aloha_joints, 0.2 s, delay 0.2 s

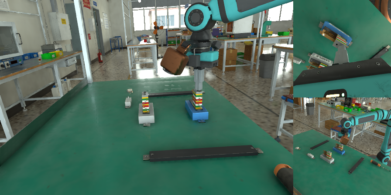R joints 25 6 98 0 75 -81, 659 -274 115, 0 -1 -100, -84 55 -1, 0. Base. Camera 714 396 314, 18 -93 -33, -98 -17 -6
[0.429, 0.112, 1.714, -0.003, 1.306, -1.419, 0.00, 0.000, 0.000, 0.000]

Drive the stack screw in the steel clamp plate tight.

[0.429, 0.113, 1.712, 0.000, 1.312, -2.457, 0.00, 0.000, 0.000, 0.000]
